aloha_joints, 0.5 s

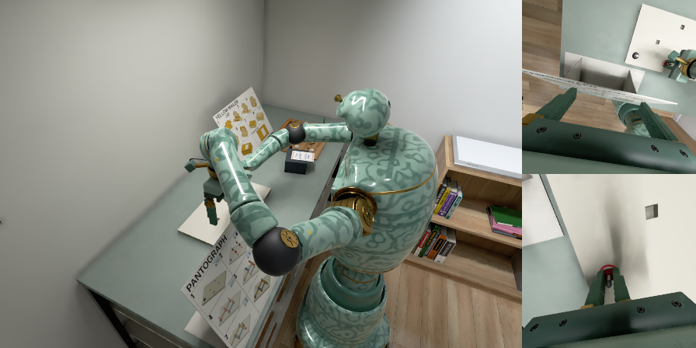R joints 94 -7 -104 62 -115 90 -47, 512 74 35, 0 0 -100, 100 -1 0, 15. L joints 153 63 -117 108 164 -129 89, 417 343 345, 0 0 -100, 0 -100 0, 110. Torso joints 275. Base. Camera 80 831 937, 32 -71 -63, -91 -42 1
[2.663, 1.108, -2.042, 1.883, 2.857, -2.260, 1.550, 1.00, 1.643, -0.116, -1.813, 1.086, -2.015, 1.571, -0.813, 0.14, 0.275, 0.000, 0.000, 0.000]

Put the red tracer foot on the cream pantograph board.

[2.664, 1.109, -2.042, 1.884, 2.858, -2.260, 1.551, 1.00, 1.640, -0.116, -1.815, 1.084, -2.017, 1.568, -0.812, 0.27, 0.275, 0.000, 0.000, 0.000]
